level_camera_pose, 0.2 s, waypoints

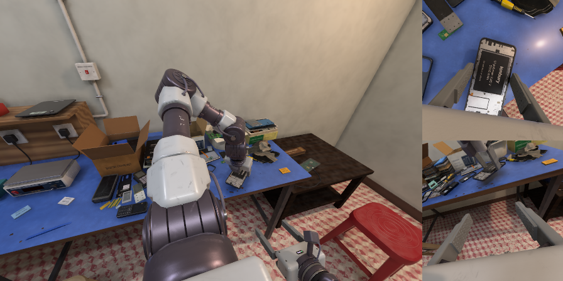R 201 518 253, -25 39 89, 96 1 27, 90. L 142 531 531, 23 90 38, 86 0 -51, 75. Camera 579, 0 55 83, 100 0 0
R550629313475539589596501527090 L536633383523590538586500449075

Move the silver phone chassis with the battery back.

L536632385529590533576500435069
